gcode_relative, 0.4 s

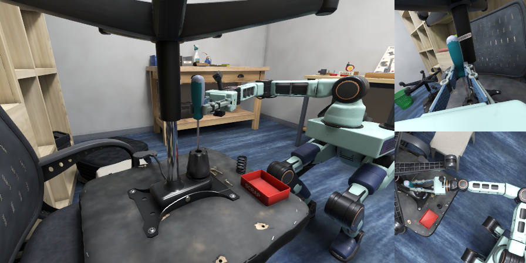R 702 -40 780, 82 57 1, 57 -82 1, 21. Base. Camera 942 390 886, -45 -83 -33, -88 47 0

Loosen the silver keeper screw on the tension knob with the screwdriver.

G91 G1 X-2.3 Y4.0 Z2.2 A0.6 B-0.4 C-27.6 S0.0
